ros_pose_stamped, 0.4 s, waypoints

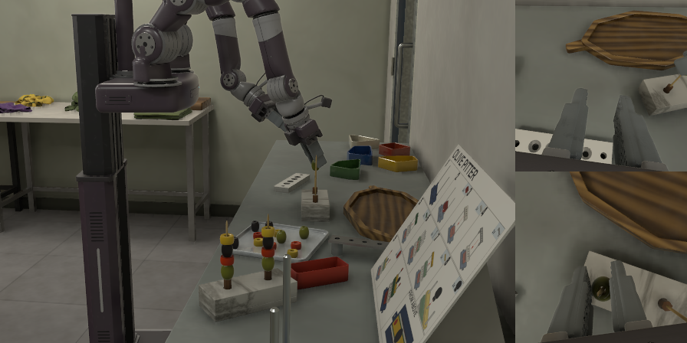R 490 -294 990, 44 20 -88, 41 -91 0, 21. L 428 -104 1050, 74 -35 -57, -44 -90 -1, 28. Base. Camera 310 -1877 1347, 1 97 -24, 100 -1 0
right_pose: {position: {x: 0.4904, y: -0.2937, z: 0.9902}, orientation: {x: -0.948, y: -0.203, z: -0.241, w: 0.052}}
right_gripper: {position: 0.0207}
left_pose: {position: {x: 0.4275, y: -0.1036, z: 1.0498}, orientation: {x: 0.864, y: -0.200, z: 0.452, w: 0.101}}
left_gripper: {position: 0.0277}
base: {forward: 0.0000, left: 0.0000, turn_left: 0.000}

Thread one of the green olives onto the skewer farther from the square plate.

right_pose: {position: {x: 0.4890, y: -0.2933, z: 0.9458}, orientation: {x: -0.948, y: -0.202, z: -0.240, w: 0.052}}
right_gripper: {position: 0.0189}
left_pose: {position: {x: 0.4277, y: -0.1038, z: 1.0496}, orientation: {x: 0.864, y: -0.200, z: 0.452, w: 0.100}}
base: {forward: 0.0001, left: 0.0000, turn_left: 0.000}
